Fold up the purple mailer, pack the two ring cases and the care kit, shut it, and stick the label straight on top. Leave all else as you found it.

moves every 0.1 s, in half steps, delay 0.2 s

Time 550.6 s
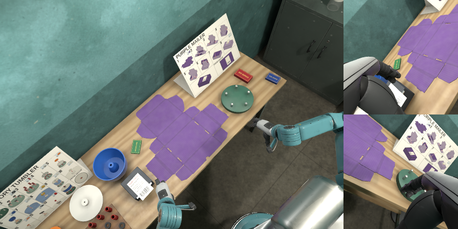C563 R575780356500600500454500589096t515488623i521606624m504606625e655749353 L465766286500600500546500411096t515512623i521394624m504394625e459759207

hold
R500494500 L500494500
R500480498e495508497 L500480498e502484498
R500464498502500500500e490504491 L501464496502500500500e505468497
R503450497e491494488 L503450497e505464503
R500444498e489486487 L502444498e503464515
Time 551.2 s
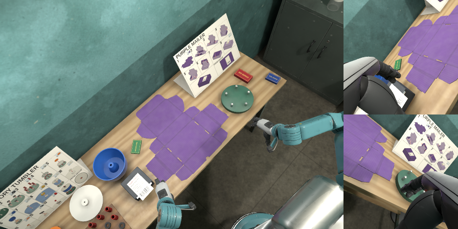C563 R575774355500600501454499589096t515488623i521606624m504606625e654749353 L466761286500600501546501411096t515512623i521394624m504394625e460756207

R500450502e491480486 L500450502e504462511
R500458500e493478486 L500456500e505462505
R500460500e495478487 L500460500e505462503
R500462500e495478487 L500460502e505464503
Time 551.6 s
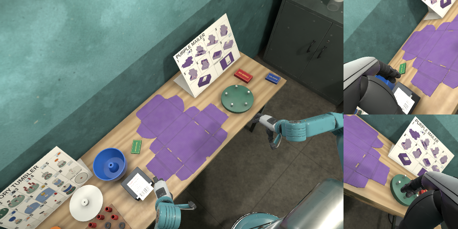C563 R575765355500600501454499589096t515488623i521606624m504606625e652745350 L466751286500600501546501411096t515512623i521394624m504394625e460748209

R500462502e493480486 L500462502e505464503
R500468502e491486486 L500468502498500500500e506466501
R498478502498500500500e491496484 L498478502e507470495
R498494502e492508490 L498492502
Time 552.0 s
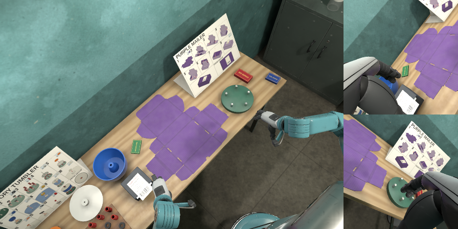C563 R575756356500600501454499589096t515488623i521606624m504606625e651741347 L466743286500600500546500411096t515512623i521394624m504394625e462740209

Re495510497 L500500502
hold
hold
L500498498
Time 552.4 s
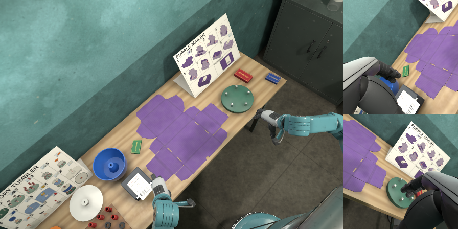C563 R575756356500600500454500589096t515488623i521606624m504606625e650743345 L465743286500600500546500411096t515512623i521394624m504394625e462739209

hold
B503498506
B511493521
B520487538
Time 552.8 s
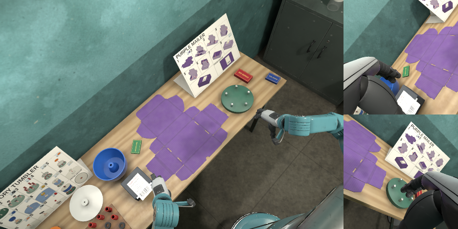C563 R573756356500600500453500588096t515488623i521606624m504606625e649743346 L465742285500600500547500412096t515512623i521394624m504394625e462739209

B528482552
B532479560
B533479563
B530480558
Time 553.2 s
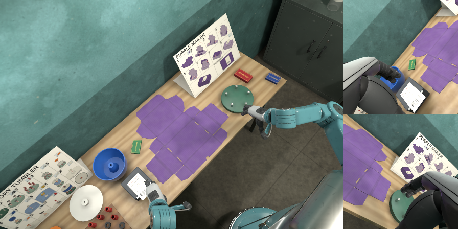C563 R557756364500600500441500581096t515488623i521606624m504606625e632743365 L459743279500600500559500419096t515512623i521394624m504394625e467739202

B525484548
B517489532
B507495514
hold
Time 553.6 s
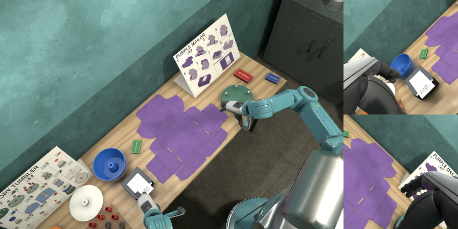C563 R538756370500600500430500572096t515488623i521606624m504606625e612743382 L454743272500600500570500428096t515512623i521394624m504394625e473739196

hold
hold
hold
hold
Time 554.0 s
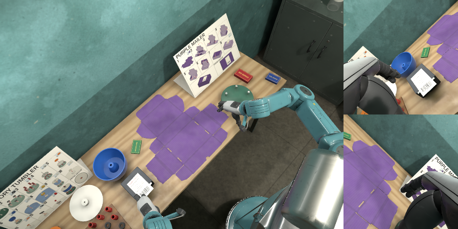C563 R537756370500600500430500571096t515488623i521606624m504606625e612743382 L454743271500600500570500429096t515512623i521394624m504394625e473739196

hold
hold
hold
R493508511t500502500i500499500m500499500e507494504 L497510514t500498501i500502501m500501500
R485518521502500502500t500508502i500495501m500497500e513490505 L493522531502500502500t500492502i500505501m500503500
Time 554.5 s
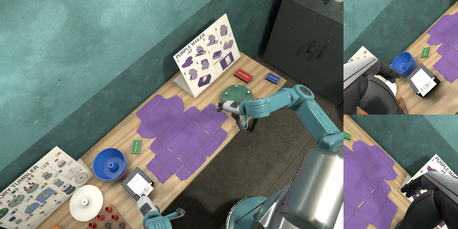C563 R537756370500600500430500571096t515488623i521606624m504606625e612743382 L454743271500600500570500429096t515512623i521394624m504394625e473739196

R476530533503500503500t500504501i500497501m500499500e514498503 L488536551503500503500t500499500i500501500m500501500
R470538542505500505500t500503501i500496501m500498500 L484544562503500503500t500488502i500508502m500507500
R464546549505500505500t500501500i500498500m500499500 L482552572503500503500t500499500i500501500m500502500
R463550553505500505500t500507501i500495501m500498500 L480554578505500505500t500496501i500504501
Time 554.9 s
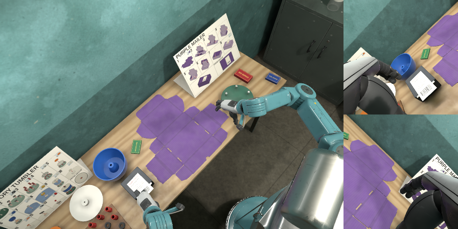C563 R533761376498600502430497571095t515493624i521602625m504604625e614742382 L451749280499600502570502429094t515506624i521399625m504397625e472743203

R461548553505500505500t500501500i500499500m500498500 L482556580505500505500t500489501i500508501m500503500
R461548553505500505500t500503500i500496500m500495500 L482556580505500505500t500498500i500503500m500505500
R461548553505500505500t500502499m500495500 L480556579505500505500t500501499i500501499m500505500
R461548553505500505500i500497499m500495500 L480558579505500505500t500501499i500499499m500502500
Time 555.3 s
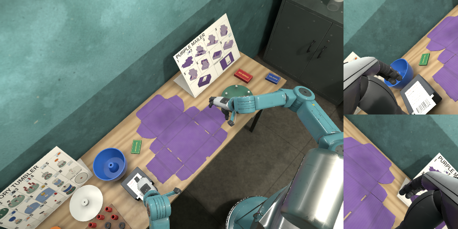C563 R525771387495600505430493571088t515497625i521597626m504601625e613747381 L447761297496600505570506429078t515497626i521407627m504401625e471751215

R461548553506500508500t500503500i500497500m500495500 L480558579505500505500t500486500i500508500m500505500
R461548553506500508500t500505500i500496500m500495500 L482556580505500505500t500498500i500503500
R461548553505500505500t500505500i500495500m500495500 L480556579505500505500t500501499i500502499m500505500
R461548553505500505500t500505500i500496500m500495500e476510490 L480556579507500506500t500499500i500502500m500502500
